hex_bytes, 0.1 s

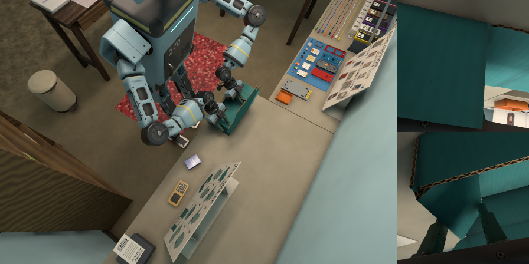R 111 1067 506, 50 81 -32, 59 -5 80, 45. L 226 1096 666, 57 72 -40, 60 -2 80, 3. Base. Camera 1120, -2 92 40, 100 3 0

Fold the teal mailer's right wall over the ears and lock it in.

8337EF83D8097E27F3992800800800800800800FFF800800800
